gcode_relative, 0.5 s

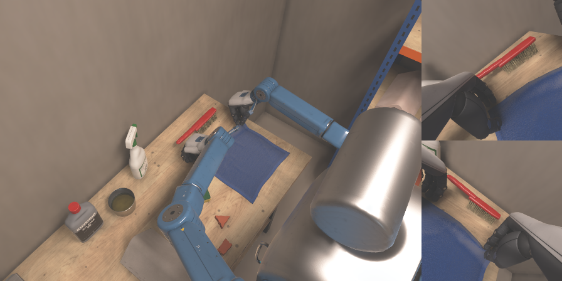R 662 -569 64, -12 1 -99, 99 0 -12, 0, tips 22 55 177, 32 73 179, 5 71 178, -18 70 173, -39 73 155. L 689 -309 31, -5 3 -100, -100 -1 5, 40, tips 21 -35 176, 30 -97 178, 5 -97 178, -18 -98 173, -39 -100 155. Camera 123 358 1401, 35 -46 -82, -79 -62 1

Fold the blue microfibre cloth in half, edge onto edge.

T2 G91 G1 X-0.3 Y-0.4 Z-11.5 A0.0 B0.0 C0.0 S39.7
T2 M100 (thumb) 0.2 -1.5 -0.3
